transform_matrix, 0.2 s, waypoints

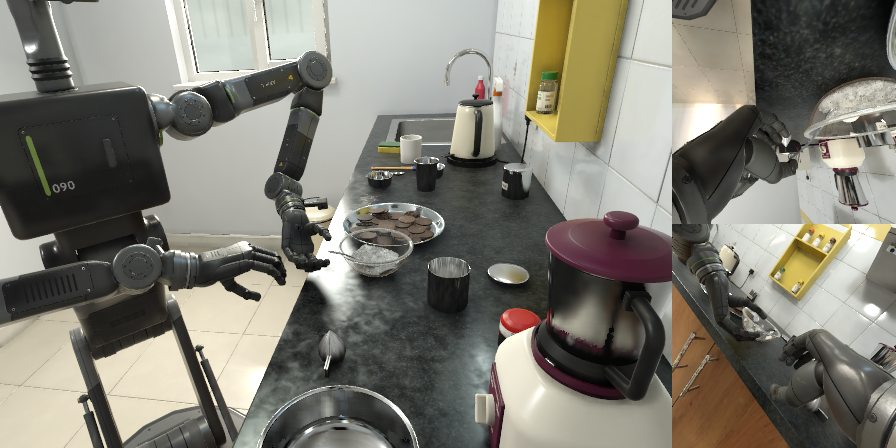R 344 212 986, 10 56 -82, 14 81 57, 38, tips 15 20 124, 21 73 126, 4 74 126, -12 74 122, -27 76 109. L 302 371 984, 99 0 17, -16 37 91, 36, tips 15 -21 124, 21 -72 125, 4 -73 126, -12 -73 122, -27 -75 109. Camera 980 -40 1410, -76 50 -42, 57 82 -6
right matrix: -0.985 0.141 0.097 0.344 0.171 0.808 0.564 0.212 0.001 0.572 -0.820 0.986; gripper: 0.038; thumb: 0.015 0.020 0.124; index: 0.021 0.073 0.126; middle: 0.004 0.074 0.126; ring: -0.012 0.074 0.122; little: -0.027 0.076 0.109
left matrix: 0.058 -0.156 0.986 0.302 0.928 0.373 0.004 0.371 -0.368 0.915 0.167 0.984; gripper: 0.036; thumb: 0.015 -0.021 0.124; index: 0.021 -0.072 0.125; middle: 0.004 -0.073 0.126; ring: -0.012 -0.073 0.122; little: -0.027 -0.075 0.109

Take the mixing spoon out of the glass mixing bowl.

right matrix: -0.985 0.141 0.096 0.345 0.171 0.808 0.564 0.212 0.002 0.572 -0.820 0.986; thumb: 0.015 0.020 0.125
left matrix: 0.044 -0.158 0.987 0.312 0.927 0.374 0.019 0.371 -0.372 0.914 0.163 0.987; thumb: 0.015 -0.022 0.124
